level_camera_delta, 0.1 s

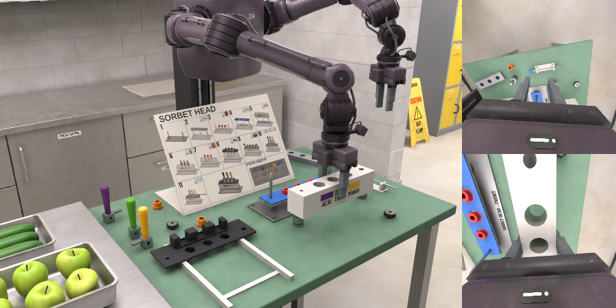R 251 494 1030, 1 100 -1, 57 -1 -82, 56. L 464 351 1319, 0 100 0, 34 0 -94, 36. Base. Camera 604, -1 36 93, 100 2 0

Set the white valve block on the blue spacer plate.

R482470541501500500486 L500500500 B500500500
